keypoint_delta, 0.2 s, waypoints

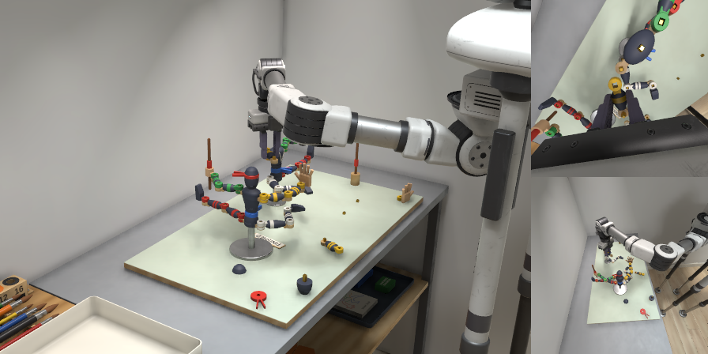R 20 665 1763, 1 100 -1, 94 0 34, 23. Base. Camera 866, 0 38 92, 100 -1 0

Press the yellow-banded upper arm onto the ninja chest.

R504501505522500508477500493 B500500500
